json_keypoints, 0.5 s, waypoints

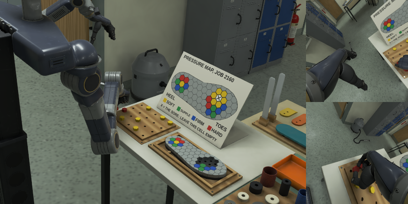R 435 83 896, 0 0 -100, 78 63 0, 8, tips 19 30 107, 18 62 108, 7 43 65, -10 41 58, -22 41 53. L 473 251 1170, 0 0 -100, -100 0 0, 96, tips 15 12 123, 21 -106 124, 4 -106 125, -13 -107 122, -28 -104 102. Base. Camera -508 -1211 1846, 58 65 -49, 76 -64 6
{"right": {"points": [434.8, 83.0, 1015.8, 423.7, 74.6, 895.8, 445.5, 92.1, 895.8], "thumb": [18.7, 29.7, 106.9], "index": [17.8, 61.9, 107.9], "middle": [6.6, 43.5, 64.7], "ring": [-10.0, 40.8, 57.6], "little": [-21.6, 40.8, 52.5]}, "left": {"points": [473.3, 251.5, 1290.1, 415.0, 251.3, 1170.3, 531.0, 251.3, 1170.0], "thumb": [15.1, 12.0, 123.1], "index": [21.1, -105.7, 124.2], "middle": [4.0, -106.2, 125.3], "ring": [-12.5, -106.9, 121.5], "little": [-28.1, -104.4, 102.2]}, "base": [0.0, 0.0, 0.000]}

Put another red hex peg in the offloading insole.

{"right": {"points": [440.4, 1.7, 1032.1, 432.7, -5.0, 912.1, 448.7, 7.1, 912.1], "thumb": [17.6, 39.7, 101.9], "index": [19.8, 50.7, 101.2], "middle": [6.6, 44.5, 63.0], "ring": [-9.9, 43.4, 55.3], "little": [-21.6, 41.7, 50.7]}, "left": {"points": [473.1, 251.1, 1290.2, 414.9, 251.0, 1170.3, 530.9, 251.1, 1170.1]}, "base": [0.0, -0.1, 0.000]}
